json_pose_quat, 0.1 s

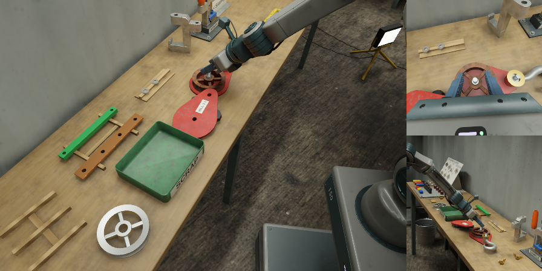R 525 -439 79, 59 -37 -71, -52 -85 1, 46. Camera 465 313 639, 7 -63 -77, -99 -12 1
{"arm": {"position": [0.525, -0.439, 0.079], "rotation": [0.105, 0.892, -0.249, 0.363], "gripper": 0.046}}

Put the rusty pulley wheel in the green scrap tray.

{"arm": {"position": [0.526, -0.439, 0.076], "rotation": [0.104, 0.893, -0.245, 0.363]}}
